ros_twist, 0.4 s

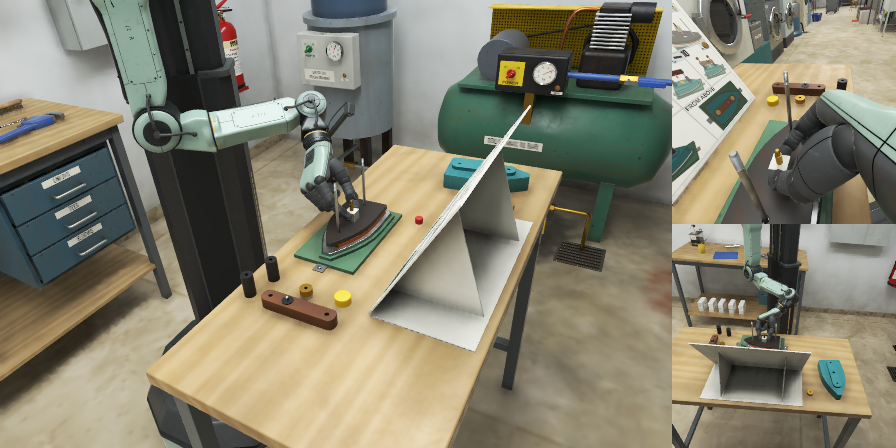R 199 385 881, 36 54 -76, 84 -55 0, 8, tips 19 38 148, 21 76 150, 8 54 75, -14 51 67. Base. Camera 1120 352 1433, -84 0 -54, 5 100 -7

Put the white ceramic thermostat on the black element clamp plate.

twist: {linear: {x: 0.000, y: 0.000, z: -0.009}, angular: {x: 0.02, y: 0.01, z: -0.02}}
gripper: {position: 0.000}
thumb: {thumb_x: 0.003, thumb_y: -0.004, thumb_z: 0.000}
index: {index_x: -0.001, index_y: 0.006, index_z: 0.001}
middle: {middle_x: 0.000, middle_y: 0.000, middle_z: 0.000}
ring: {ring_x: 0.000, ring_y: 0.000, ring_z: 0.000}
cmd_vel: {linear: {x: 0.000, y: 0.000}, angular: {z: 0.000}}
